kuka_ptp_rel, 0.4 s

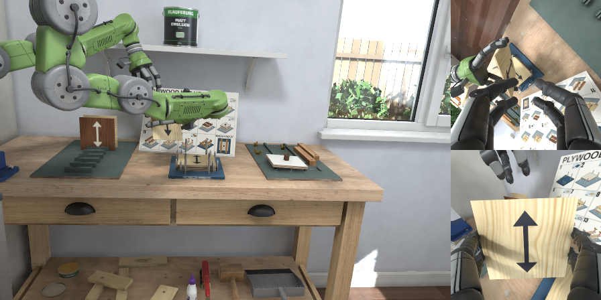R joints 29 -6 75 19 109 -121 48, 563 -208 1061, 32 87 -39, 89 -41 -18, 126, tips 18 -76 144, 18 77 144, -18 78 144, -18 -76 144. L joints -23 37 56 21 69 -129 -41, 599 -126 1158, 0 -41 -91, 45 81 -37, 27, tips 19 21 146, 18 -21 146, -18 -21 146, -18 21 146. Torso joints 807. Base. Camera -593 -786 1323, 92 27 -27, 30 -95 6

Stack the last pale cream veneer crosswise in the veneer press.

R: PTP_REL {A1 -4.63, A2 21.31, A3 -13.16, A4 -2.00, A5 -17.99, A6 -10.59, A7 -9.04}
R: GRIP(122.6)
R: SET_thumb({thumb_x 0.0, thumb_y 1.4, thumb_z 0.6})
R: SET_index({index_x 0.0, index_y 0.9, index_z -0.2})
L: PTP_REL {A1 11.51, A2 -28.09, A3 15.86, A4 18.76, A5 6.64, A6 -2.50, A7 -17.93}
L: GRIP(27.3)
